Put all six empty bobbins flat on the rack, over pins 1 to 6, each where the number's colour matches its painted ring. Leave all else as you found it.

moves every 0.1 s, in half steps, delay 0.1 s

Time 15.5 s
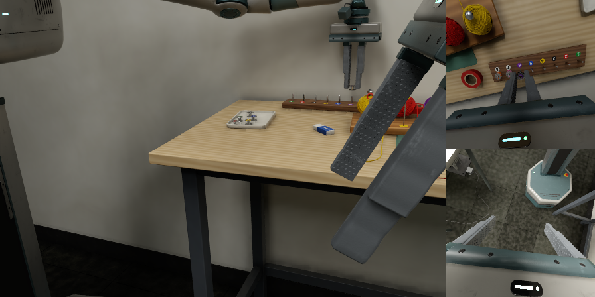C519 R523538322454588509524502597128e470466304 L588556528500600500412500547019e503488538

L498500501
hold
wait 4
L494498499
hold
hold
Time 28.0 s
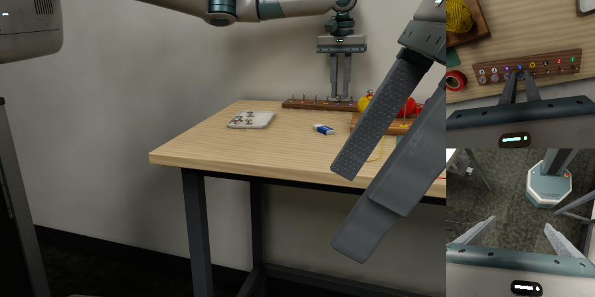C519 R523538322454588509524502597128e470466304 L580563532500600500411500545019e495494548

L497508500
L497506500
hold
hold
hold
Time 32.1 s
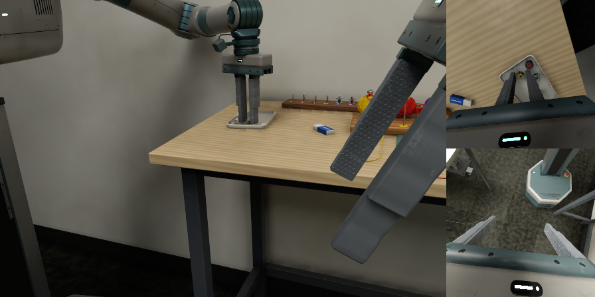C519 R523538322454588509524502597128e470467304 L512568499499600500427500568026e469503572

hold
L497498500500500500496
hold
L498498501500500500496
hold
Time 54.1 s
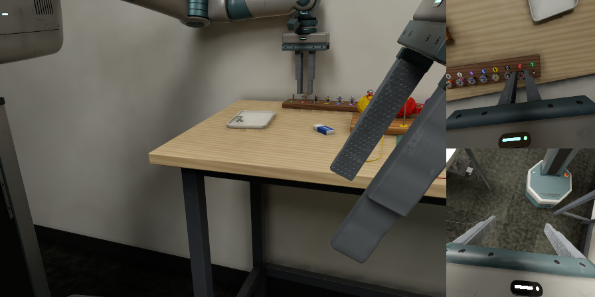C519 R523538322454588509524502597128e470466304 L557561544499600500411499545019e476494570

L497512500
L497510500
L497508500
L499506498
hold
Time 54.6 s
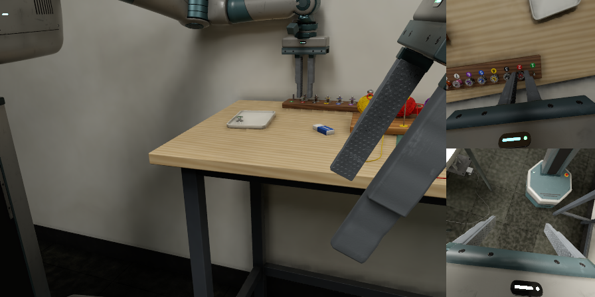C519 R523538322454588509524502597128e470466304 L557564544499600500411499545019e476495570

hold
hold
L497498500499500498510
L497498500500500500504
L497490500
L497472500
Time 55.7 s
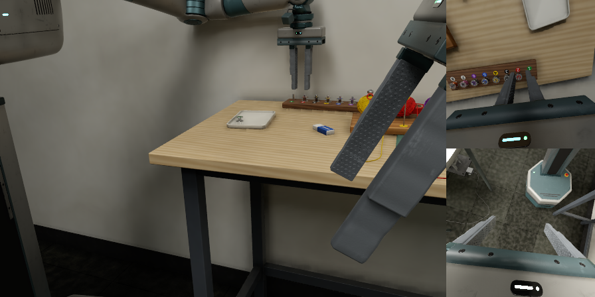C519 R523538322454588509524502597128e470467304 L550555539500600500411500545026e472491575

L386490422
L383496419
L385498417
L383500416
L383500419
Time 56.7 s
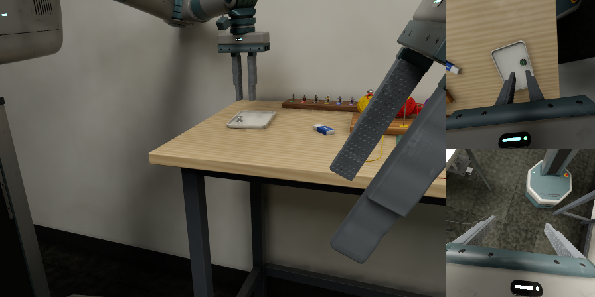C519 R523538321454588509524502597128e470467305 L509558510501600501411500545026e462495581

L478536484
L489522493
L495512497
hold
hold
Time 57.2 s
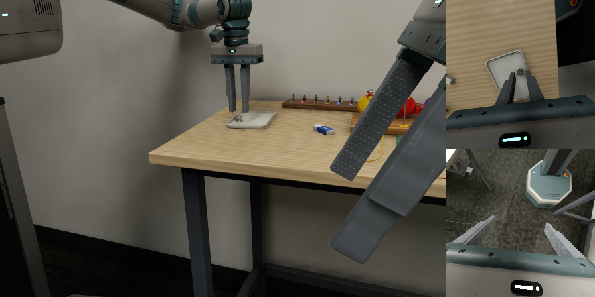C519 R523538322454588509524502597128e470467305 L506563508500600500411500545026e461498580

hold
L497510500
L497520500e502504496
L497524500
L498518501
L497510500
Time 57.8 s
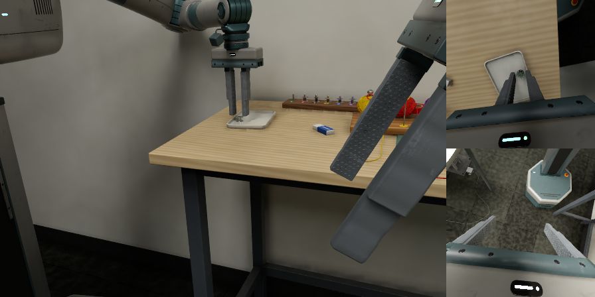C519 R523538322454588509524502597128e470467304 L506566508500600500411500545026e461498580

hold
hold
L499500498500500500496
hold
L500500500500500500496
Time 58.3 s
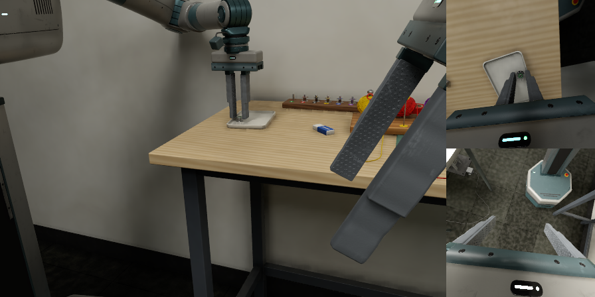C519 R523538322454588509524502597128e470467305 L506567508500600500411500545022e461499580

L498498501
L498498501500500500496
hold
L497498500500500500496
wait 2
L497480500
L500462500
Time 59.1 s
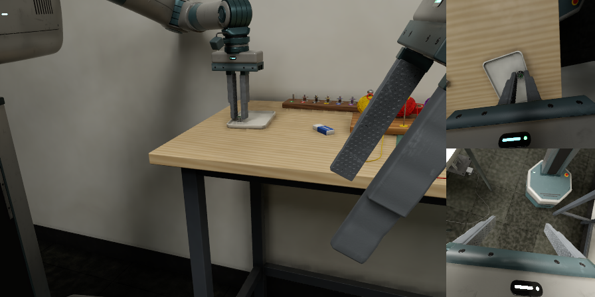C519 R523538322454588509524502597128e470467305 L506567508499600500411500545019e461498580

L508436507
L518422516
L541424539
L562438560
L582462578
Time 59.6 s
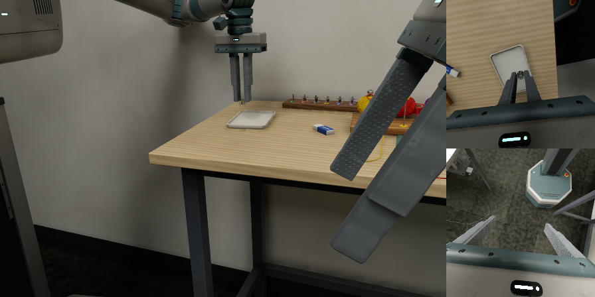C519 R523538321454588509524502597128e470467305 L513553514499600500411499545019e462492582

L592480588
L594492591
L595496593
L597498592
L596500590
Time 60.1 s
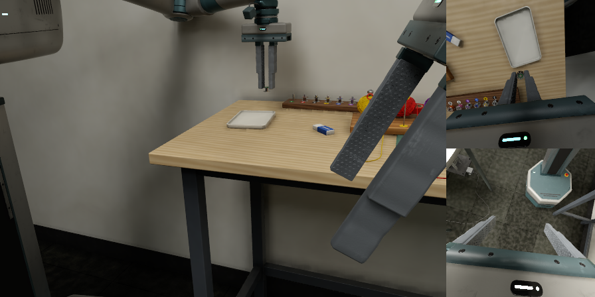C519 R523538322454588509524502597128e470467304 L531551531499600499411499545019e463489582

L591504584
L582510578
L568516564
L550522547
L531524529
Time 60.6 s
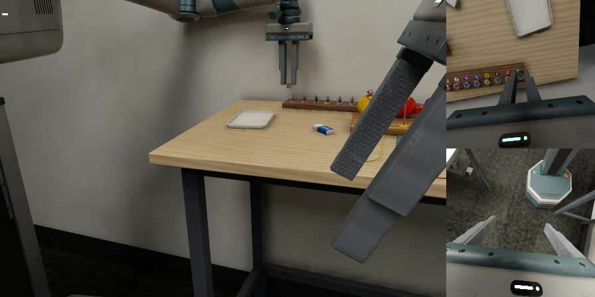C519 R524538322454588509524502597128e470466304 L547554546499600499411499545019e468490578

L515520516
L505512506
hold
hold
hold
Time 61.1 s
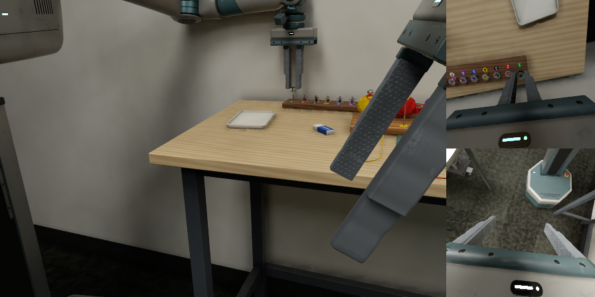C519 R523538322454588509524502597128e470466304 L549557548500600500411500545019e469491577

L499502498
L499506498e505498496
L499508498
L499506498
L497506500
L499504498
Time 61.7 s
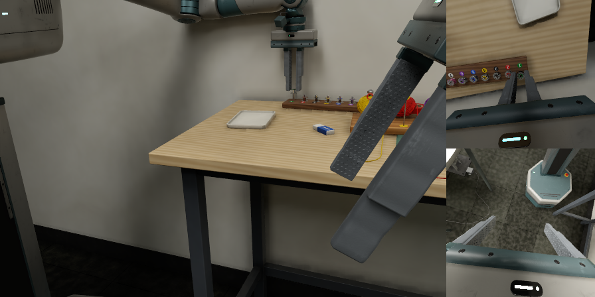C519 R523538322454588509524502597128e470466304 L549559548499600500411500545019e469491577

L497506500
L499506498
L497510500
L499510498
L497512500
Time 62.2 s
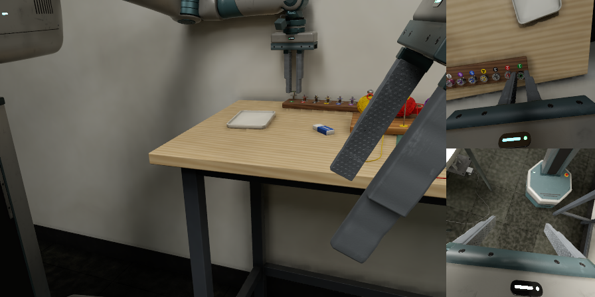C519 R523538322454588509524502597128e470466304 L549561548499600500411500545019e469492577

L497512500
L497512500
L497512500
L499508498
L499506498
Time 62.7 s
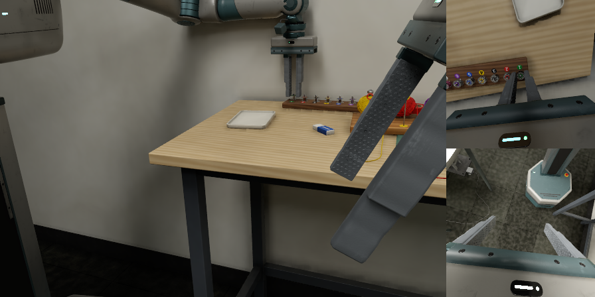C519 R523538322454588509524502597128e470466304 L549563548499600500411499545019e469493577

hold
hold
hold
L497500500500500500510
L497500500500500500504
L497488500
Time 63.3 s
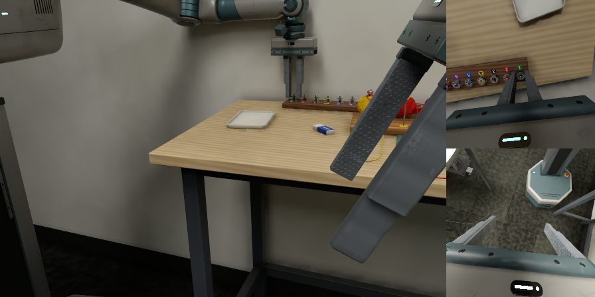C519 R523538322454588509524502597128e470466304 L549564548499600500411500545023e469493576

L499468498
L499440498
L497416500
L497400500500500500536
L497392500
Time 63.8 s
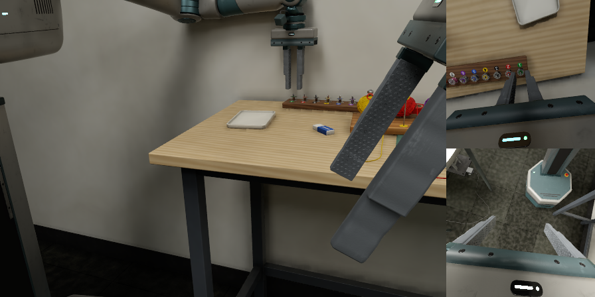C519 R523538322454588509524502597128e470466304 L549553548500600500411500545023e469489578

L499398498
L499410498
L496436498
L496462498
hold
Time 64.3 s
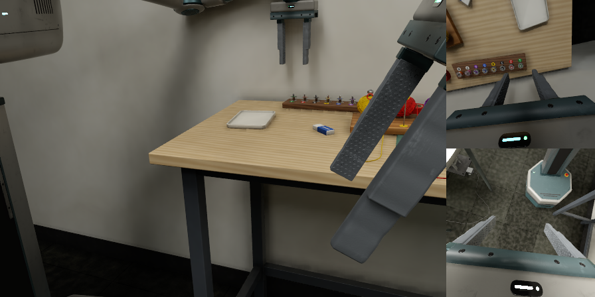C519 R523538322454588509524502597128e470466304 L549537547500600500411500545059e471484578

hold
hold
hold
hold
hold
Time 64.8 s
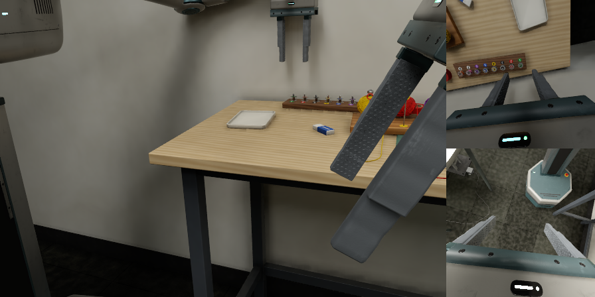C519 R523538322454588509524502597128e470466304 L549536547499600500411500545059e471484578

hold
hold
hold
hold
hold
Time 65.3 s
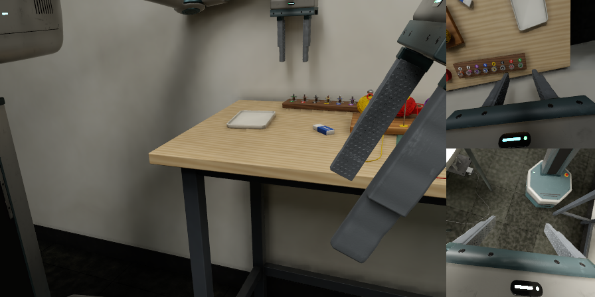C519 R523538322454588509524502597128e470466304 L549536547499600500411500545059e471484578

done
